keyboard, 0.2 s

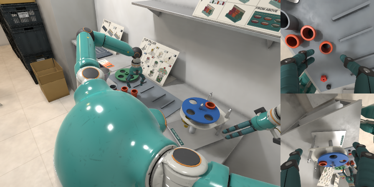R 437 497 414, -16 90 40, -93 -1 -37, 126, tips 0 -75 145, 12 74 147, -12 74 147. L -8 631 901, 0 100 -1, 96 0 26, 67, tips 0 42 145, 12 -41 146, -12 -41 147. Base. Camera 748, 3 62 79, 100 -4 0

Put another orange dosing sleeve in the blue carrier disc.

L> a4 f10 w3
